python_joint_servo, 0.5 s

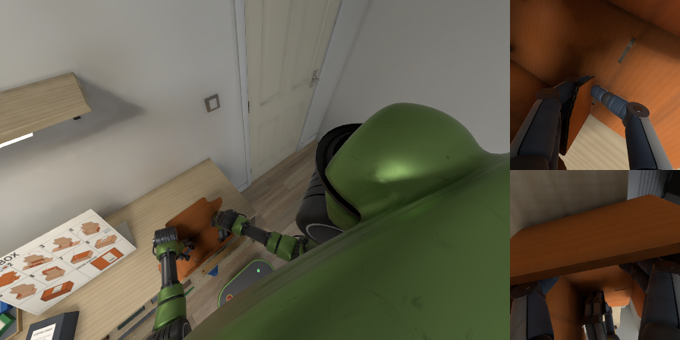R joints -23 -13 92 -8 -38 -140, 406 -50 827, -1 31 -95, -99 10 4, 67, tips 0 -43 146, 12 41 146, -12 41 146. L joints -15 1 79 -13 -97 -53, 425 109 817, 4 -33 -94, -39 86 -32, 0, tips 0 2 142, 12 -12 147, -12 -14 147. Torso joints 776. Base. Camera 84 -47 1771, 44 -36 -82, -64 -77 0
right.servo_j([-0.399, -0.230, 1.607, -0.137, -0.671, -2.444])
right.gripper.move(0.067)
right.move_thumb(0.000, -0.043, 0.146)
right.move_index(0.012, 0.041, 0.146)
right.move_middle(-0.012, 0.041, 0.146)
left.servo_j([-0.261, 0.024, 1.376, -0.235, -1.702, -0.932])
left.gripper.move(0.000)
left.move_thumb(0.000, 0.002, 0.142)
left.move_index(0.012, -0.012, 0.147)
left.move_middle(-0.012, -0.014, 0.147)
torso.move(0.776)
base.move(0.000, 0.000, 0.000)

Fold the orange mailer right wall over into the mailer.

right.servo_j([-0.398, -0.211, 1.538, -0.147, -0.622, -2.434])
right.move_thumb(0.000, -0.043, 0.145)
right.move_index(0.012, 0.040, 0.147)
left.servo_j([-0.261, 0.041, 1.327, -0.238, -1.692, -0.926])
left.move_thumb(0.000, 0.001, 0.142)
left.move_index(0.012, -0.002, 0.144)
left.move_middle(-0.012, -0.001, 0.144)
torso.move(0.775)
